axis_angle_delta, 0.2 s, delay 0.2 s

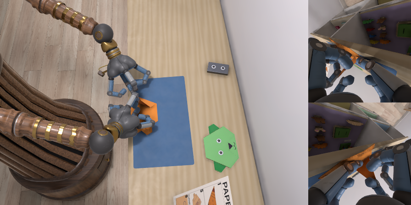R 551 -85 14, 34 71 -61, 26 56 79, 14, tips 0 1 178, 34 0 132, 0 34 132, -34 0 132. L 543 -15 16, 40 -68 -62, -31 53 -79, 14, tips 0 -1 178, 34 0 132, 0 -34 132, -34 0 132. Base. Camera 677 -626 1077, -5 47 -88, 100 -2 -6

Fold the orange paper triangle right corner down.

right position: 0.1 0.0 1.0; rotation: 0.24 0.97 0.01 0.1; gripper: 2.0; thumb: 0.0 -0.6 0.3; index: 0.0 0.0 0.0; middle: 0.0 0.0 0.0; ring: 0.0 0.0 0.0
left position: 0.0 0.0 -0.3; rotation: 0.73 0.46 -0.51 0.2; gripper: 1.5; thumb: 0.0 0.2 0.1; index: 0.0 0.0 0.0; middle: 0.0 -0.1 0.0; ring: 0.0 0.0 0.0
